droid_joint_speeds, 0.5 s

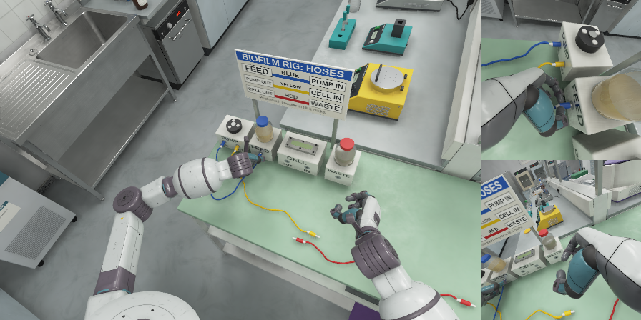R joints 132 93 -81 132 -108 59 -74, 638 -365 247, 41 62 -66, 75 -64 -14, 12, tips 24 35 133, 26 81 135, 9 54 93. L joints 111 26 -77 94 -132 90 -16, 883 -14 41, 51 -51 -69, -17 -85 50, 0, tips 26 -43 133, 33 -71 137, 9 -56 78. Torso joints 329. Base. Camera 235 -300 1153, 48 28 -83, 24 -95 -18

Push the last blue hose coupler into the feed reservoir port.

[0.00, 0.00, 0.00, 0.00, 0.00, 0.00, 0.00, 0.89, 0.000, 0.000, 0.000, 0.000, 0.000, 0.000, 0.000, 0.000, 0.000, 0.00, -0.01, 0.00, -0.02, 0.00, 0.00, -0.01, 1.00, 0.002, 0.000, -0.001, 0.001, 0.001, -0.001, 0.000, 0.000, 0.000, 0.000, 0.000, 0.000, 0.000]
